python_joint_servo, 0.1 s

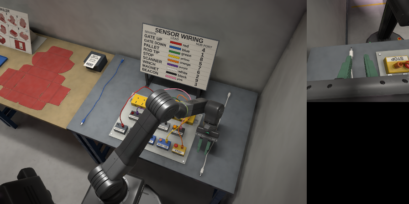R joints 32 57 70 -22 96 -23, 376 -367 931, -74 3 -67, 5 100 -1, 27. Torso joints 463. Base. Camera -119 -367 2116, 49 24 -84, 34 -94 -6
arm.servo_j([0.560, 0.993, 1.225, -0.380, 1.678, -0.397])
arm.gripper.move(0.027)
torso.move(0.463)
base.move(0.000, 0.000, 0.000)

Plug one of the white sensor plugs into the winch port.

arm.servo_j([0.627, 1.032, 1.285, -0.423, 1.572, -0.413])
